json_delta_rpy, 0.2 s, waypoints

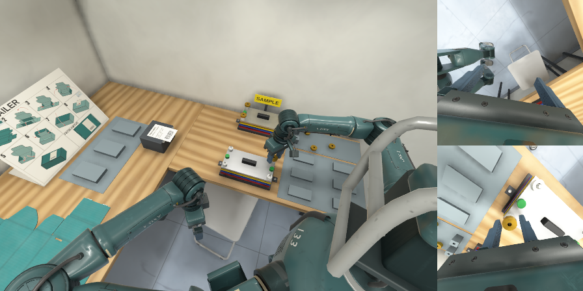R 451 -164 943, 0 0 -100, -13 99 0, 38. L 320 221 998, 0 0 -100, 100 -10 0, 110. Base. Camera 67 263 1654, 58 -26 -77, -39 -92 2

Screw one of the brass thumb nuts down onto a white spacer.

{"right": {"position": {"x": -0.1, "y": 0.1, "z": -0.1}, "rotation": {"roll": 0.0, "pitch": 0.0, "yaw": 29.0}}, "left": {"position": {"x": 0.0, "y": 0.0, "z": -0.1}}, "base": {"forward": 0.0, "left": 0.1, "turn_left": 0.0}}
